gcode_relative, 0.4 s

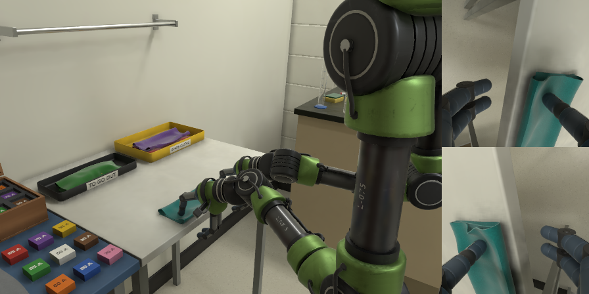R 515 -108 -7, 52 0 -85, -85 9 -52, 64, tips 0 -43 145, 12 38 146, -12 38 146. L 514 69 -6, 52 0 -85, 85 8 52, 61, tips 0 41 145, 12 -36 146, -12 -36 146. Base. Camera -16 733 549, 52 -77 -37, -82 -57 2

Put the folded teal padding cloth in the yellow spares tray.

T1 G91 G1 X-4.6 Y-0.7 Z1.7 A-0.3 B-3.2 C0.1 S49.2
T1 M100 (thumb) 0.0 9.3 0.0
T1 M100 (index) 0.0 -7.8 -0.2
T1 M100 (middle) 0.0 -7.8 -0.2
T2 G91 G1 X-4.2 Y1.4 Z0.7 A-0.3 B-3.1 C0.0 S42.1
T2 M100 (thumb) 0.0 -4.6 -0.1
T2 M100 (index) 0.0 5.5 -0.2
T2 M100 (middle) 0.0 5.5 -0.2
